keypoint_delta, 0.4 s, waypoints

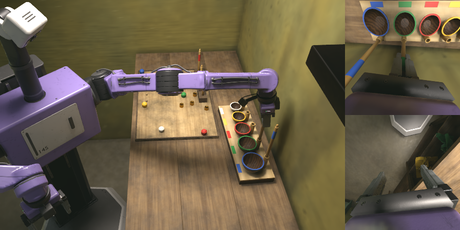R -369 876 443, 0 100 0, 73 0 68, 94. L 364 866 839, 19 98 -2, 9 0 100, 11. Base. Camera 1058, 0 70 71, 100 0 0

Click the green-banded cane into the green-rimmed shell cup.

R500500500 L501517500499499489501499511
